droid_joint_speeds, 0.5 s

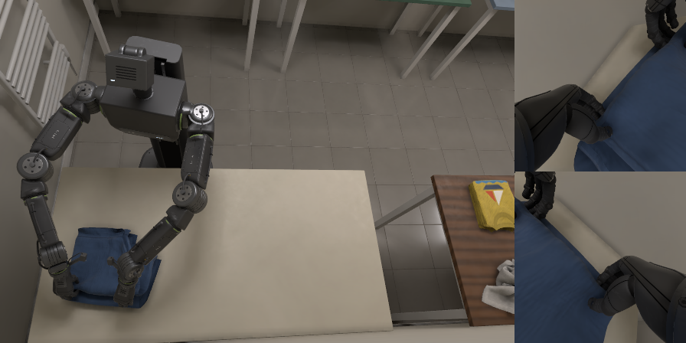R joints 88 20 -105 53 85 -45 29, 704 -120 50, -8 3 -100, 98 20 -7, 19, tips 13 24 104, 18 54 105, 3 56 105, -10 55 102, -23 56 92. L joints 92 10 -116 51 89 -42 41, 699 54 50, -8 -5 -100, -99 15 7, 18, tips 13 -24 105, 18 -54 106, 3 -56 105, -10 -54 102, -23 -56 92. Torso joints 660. Base. Camera 760 382 1445, -42 5 -91, -15 98 12

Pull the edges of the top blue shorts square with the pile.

[0.02, 0.04, -0.03, 0.09, -0.04, 0.03, 0.07, 1.00, 0.000, 0.007, 0.001, 0.000, -0.018, 0.001, 0.000, -0.016, 0.000, 0.000, -0.011, 0.000, 0.000, -0.020, 0.000, 0.03, 0.03, -0.04, 0.10, -0.08, 0.04, 0.11, 1.00, 0.000, -0.014, -0.001, 0.000, 0.019, -0.001, 0.000, 0.015, -0.002, 0.000, 0.017, 0.000, 0.000, 0.017, 0.000, 0.000, 0.000, 0.000, 0.000]
